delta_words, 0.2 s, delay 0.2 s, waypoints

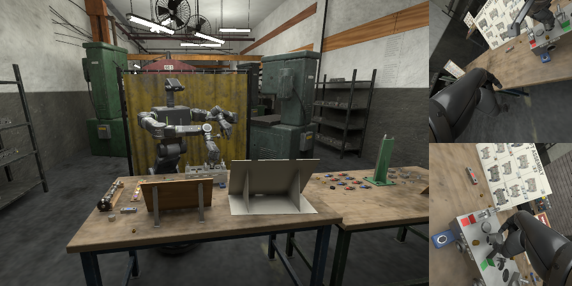R -19 457 1222, -20 97 -17, 62 -1 -78, 14, tips 15 27 124, 15 66 125, 7 45 63, -10 42 56, -22 42 51. L 84 363 1506, 14 99 9, -55 0 84, 25, tips 15 -19 125, 15 -74 126, 7 -44 74, -10 -40 66, -22 -39 60. Base. Camera 590, 0 26 97, 100 1 0

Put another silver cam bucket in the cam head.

R left 2 down 8 away 1 tipaway 0 close 14t501511497i501490497m500499501r500499501l500500500 L right 0 close 1t500500500m500500500r500500500l500500500 B500500500
